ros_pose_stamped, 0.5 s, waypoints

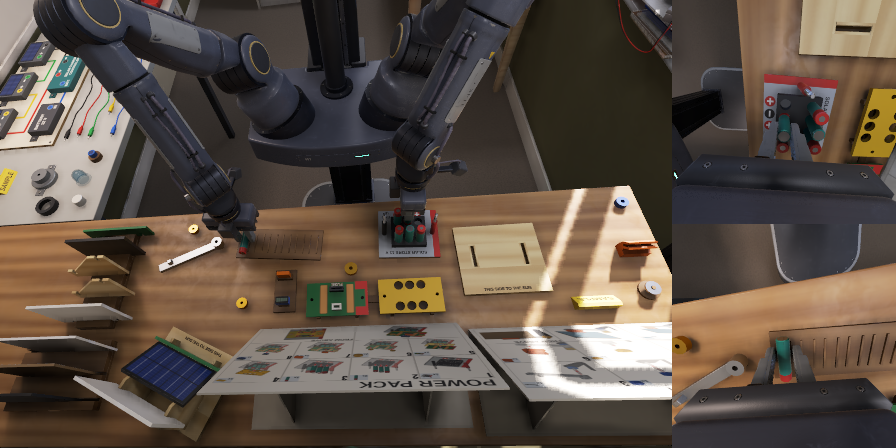R 365 -238 872, 0 0 -100, 7 100 0, 25. L 347 159 921, 0 -1 -100, 100 -4 0, 17. Base. Camera 787 77 1659, -49 -10 -87, 0 99 -11
right_pose: {position: {x: 0.3652, y: -0.2376, z: 0.8718}, orientation: {x: 0.037, y: 0.999, z: 0.000, w: 0.000}}
right_gripper: {position: 0.0248}
left_pose: {position: {x: 0.3473, y: 0.1592, z: 0.9210}, orientation: {x: 0.721, y: 0.693, z: -0.003, w: 0.003}}
left_gripper: {position: 0.0168}
base: {forward: 0.0000, left: 0.0000, turn_left: 0.000}

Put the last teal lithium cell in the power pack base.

right_pose: {position: {x: 0.3660, y: -0.2377, z: 0.8721}, orientation: {x: 0.038, y: 0.999, z: 0.000, w: 0.000}}
right_gripper: {position: 0.0000}
left_pose: {position: {x: 0.3471, y: 0.1592, z: 0.9194}, orientation: {x: 0.721, y: 0.693, z: -0.004, w: 0.003}}
left_gripper: {position: 0.0000}
